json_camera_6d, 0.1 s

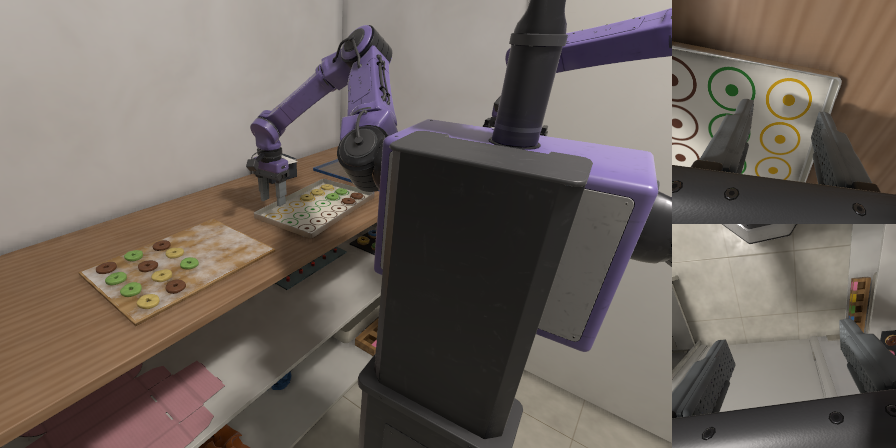R 379 -140 863, -2 89 46, -82 -27 50, 94. L -186 -75 1151, -1 88 47, -83 -27 49, 53. Base. Camera 534, 2 -89 -46
{"right": {"position": [0.379, -0.140, 0.863], "rotation": [-0.566, 0.371, -0.736, -0.824, -0.273, 0.496], "gripper": 0.094}, "left": {"position": [-0.186, -0.075, 1.151], "rotation": [-0.559, 0.382, -0.736, -0.829, -0.270, 0.490], "gripper": 0.053}, "base": [0.000, 0.000, 0.000]}

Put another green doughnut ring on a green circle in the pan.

{"right": {"position": [0.379, -0.140, 0.863], "rotation": [-0.566, 0.372, -0.736, -0.824, -0.273, 0.496], "gripper": 0.094}, "left": {"position": [-0.225, -0.046, 1.094], "rotation": [-0.558, 0.377, -0.739, -0.829, -0.268, 0.490], "gripper": 0.053}, "base": [0.000, 0.000, 0.000]}
